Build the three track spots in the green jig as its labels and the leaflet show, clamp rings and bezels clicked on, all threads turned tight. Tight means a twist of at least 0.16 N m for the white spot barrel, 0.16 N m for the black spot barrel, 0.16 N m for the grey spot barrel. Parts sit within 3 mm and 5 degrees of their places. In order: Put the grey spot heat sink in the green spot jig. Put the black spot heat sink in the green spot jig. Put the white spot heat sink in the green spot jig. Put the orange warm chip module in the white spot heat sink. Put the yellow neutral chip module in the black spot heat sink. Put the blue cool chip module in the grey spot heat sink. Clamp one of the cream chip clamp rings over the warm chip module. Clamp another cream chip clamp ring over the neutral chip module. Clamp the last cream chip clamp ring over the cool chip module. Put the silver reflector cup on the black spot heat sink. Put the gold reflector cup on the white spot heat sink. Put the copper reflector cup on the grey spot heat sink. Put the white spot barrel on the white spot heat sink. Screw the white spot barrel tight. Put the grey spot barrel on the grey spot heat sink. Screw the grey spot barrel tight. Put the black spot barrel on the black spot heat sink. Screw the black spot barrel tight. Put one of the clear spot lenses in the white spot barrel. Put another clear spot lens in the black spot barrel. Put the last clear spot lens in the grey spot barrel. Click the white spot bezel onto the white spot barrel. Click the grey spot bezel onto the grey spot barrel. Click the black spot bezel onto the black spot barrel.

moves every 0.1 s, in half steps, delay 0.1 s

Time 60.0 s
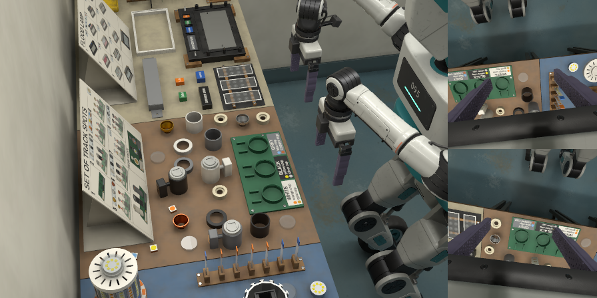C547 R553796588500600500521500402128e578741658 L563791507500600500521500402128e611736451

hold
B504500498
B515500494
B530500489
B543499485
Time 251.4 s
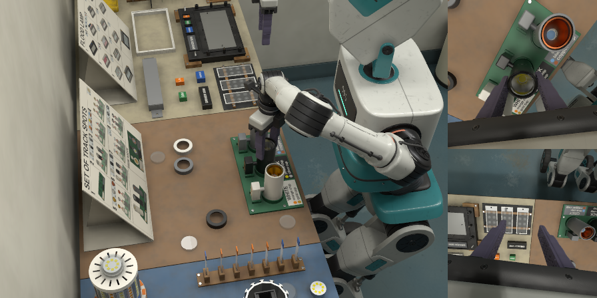C547 R528790639500600500508500400066e576756685 L528830553500600500572501569055e542729488

L499502502501614498500
L501502503500614500500
L502502501502612501500
L502502501502612501500e488528485
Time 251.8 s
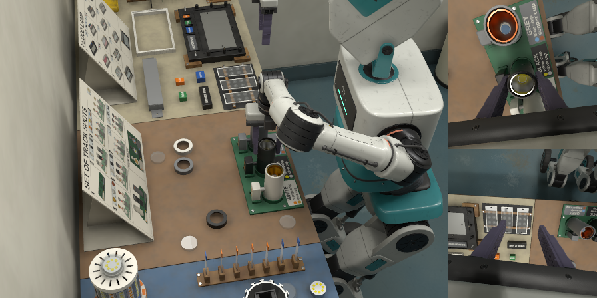C547 R528790638500600500508500400066e576756685 L528830553500600499600500491055e538736485

L500502500500614500500
L501502503500614500500
L499504502501612498500e489526490
L502504501501612498500
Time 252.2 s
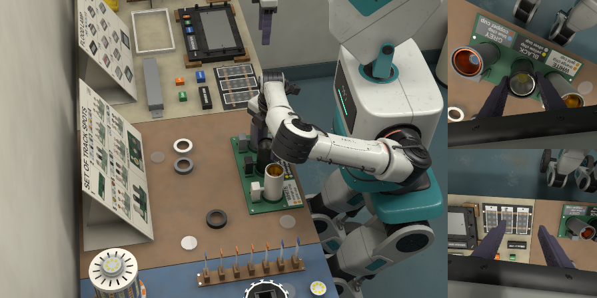C547 R528790639500600500508500400066e576756685 L528831553500600500559500419055e535743482

L502502501500614500500
L502502501500614500500
L502502501500614500500e494522495
L502502501500612500500
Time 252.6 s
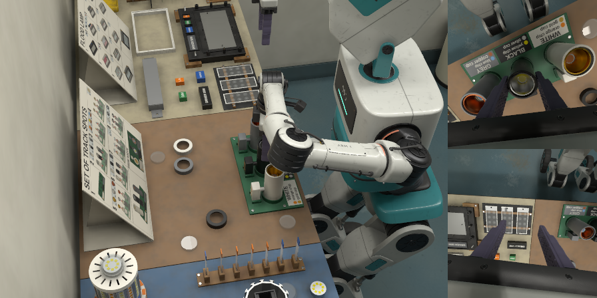C547 R528790639500600500508500400066e576756685 L528831553500600500468500405055e533749480

L502502501500612500500
L502502501500614500500e495520497
L502502501500610500500
L502502501500576500500
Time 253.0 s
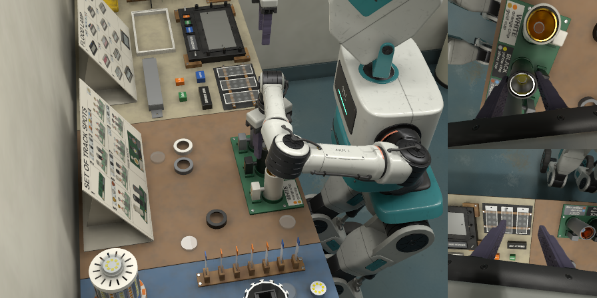C547 R528790638500600500508500400066e576756685 L528831553500600500413499451055e532753479

hold
L500502500501506498500
hold
hold
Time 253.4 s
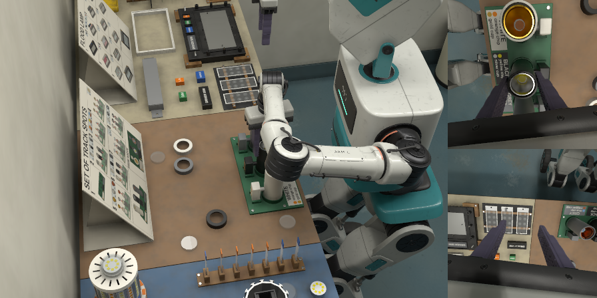C547 R528790639500600500508500400066e576756685 L528831553500600500404500474055e531754479

L502502501500498500510
hold
hold
L500502500
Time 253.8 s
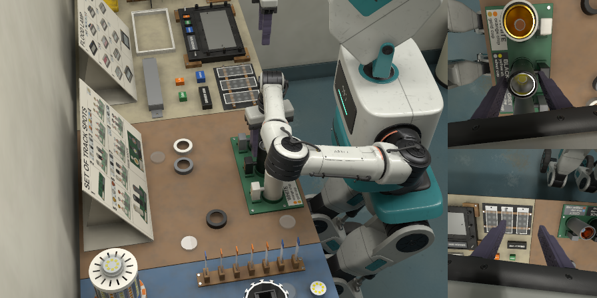C547 R528790639500600500508500400066e576756685 L528831554500600500404500473065e531754479

hold
L500500500502478501500
L500498500502450501500e504488497
L500498500500420500500
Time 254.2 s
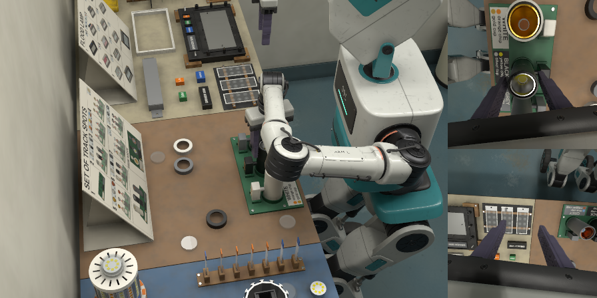C547 R528790639500600500508500400066e576756685 L528831554500600500408500462065e532754479

L500500500501400498500
L500500500500390500500e506476505
L500500500500386500500
L500500500500386500500
